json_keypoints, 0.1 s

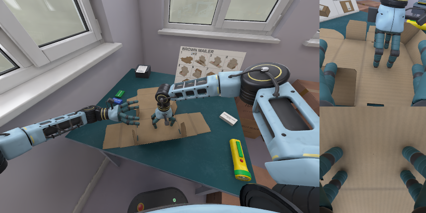R 470 -85 16, 0 0 -100, -2 100 0, 74, tips 19 -45 130, 19 45 130, -19 48 131, -19 -45 130. L 504 54 101, 2 -99 -12, -99 -4 11, 112, tips 19 66 131, 19 -66 131, -19 -61 133, -19 66 131. Base. Head -9 47. Camera 128 -11 534, 67 -11 -73, -16 -99 0
{"right": {"points": [469.5, -85.1, 135.9, 470.5, -132.1, 15.9, 468.7, -38.0, 15.9], "thumb": [18.6, -45.4, 130.3], "index": [18.6, 45.0, 130.3], "middle": [-18.6, 47.9, 130.5], "ring": [-18.6, -45.0, 130.3]}, "left": {"points": [500.7, 172.8, 115.5, 438.1, 51.3, 108.4, 568.9, 56.0, 94.1], "thumb": [18.6, 66.0, 131.3], "index": [18.6, -66.0, 131.3], "middle": [-18.6, -60.6, 133.0], "ring": [-18.6, 66.1, 131.2]}, "base": [0.0, 0.0, 0.000], "head": [-0.157, 0.825]}

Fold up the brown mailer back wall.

{"right": {"points": [469.3, -86.8, 122.5, 470.0, -132.7, 2.4, 468.1, -40.8, 2.5], "thumb": [18.6, -43.5, 130.8], "index": [18.6, 43.6, 131.0], "middle": [-18.6, 46.9, 131.0], "ring": [-18.6, -43.2, 130.8]}, "left": {"points": [499.8, 173.0, 115.0, 437.1, 51.4, 110.1, 567.8, 56.0, 94.5], "thumb": [18.6, 65.2, 131.4], "index": [18.6, -65.7, 131.2], "middle": [-18.6, -65.6, 131.0], "ring": [-18.6, 66.7, 131.2]}, "base": [-0.1, 0.0, 0.000]}
